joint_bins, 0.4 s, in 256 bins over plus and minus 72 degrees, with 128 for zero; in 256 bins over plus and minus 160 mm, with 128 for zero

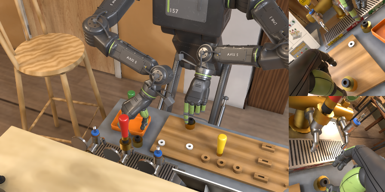R joints 76 8 -99 86 45 -99 123, 507 -26 84, 0 -1 -100, 74 -68 1, 39, tips 15 19 124, 23 74 125, 6 74 125, -10 40 66, -21 39 59. L joints 85 40 -122 137 25 -82 113, 350 125 85, -1 -1 -100, -100 0 1, 54, tips 15 0 125, 15 -93 125, 6 -44 74, -10 -40 66, -22 -39 59. Torso joints 424. Base. Camera 1284 384 985, -69 -33 -65, -42 91 -2

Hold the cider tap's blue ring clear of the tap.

138 141 129 138 129 144 100 80 128 131 128 128 125 128 128 125 128 128 128 128 128 128 128 127 128 128 128 127 128 128 107 128 128 127 130 141 115 128 128 128 128 128 128 128 128 128 130 128 128 128
